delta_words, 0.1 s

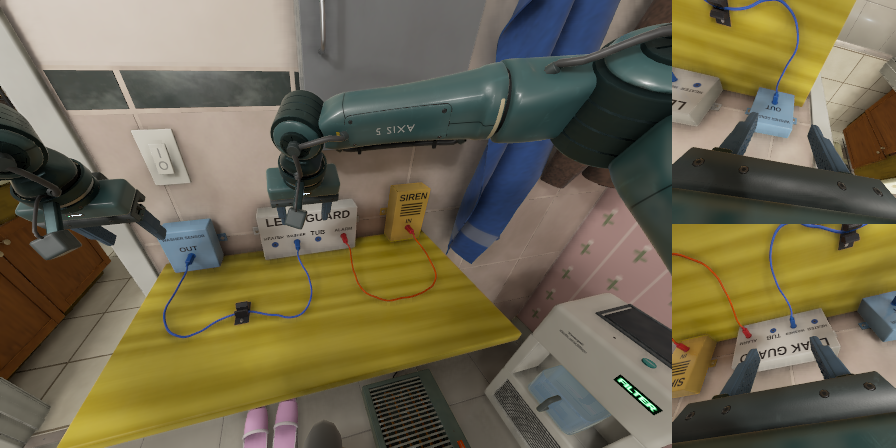R -63 230 389, -10 88 47, -98 0 -22, 70. L -358 231 323, -11 88 47, -97 0 -22, 70. Base. Camera 1241, 0 54 84, 100 0 0

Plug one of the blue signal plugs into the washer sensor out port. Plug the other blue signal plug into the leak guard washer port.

done
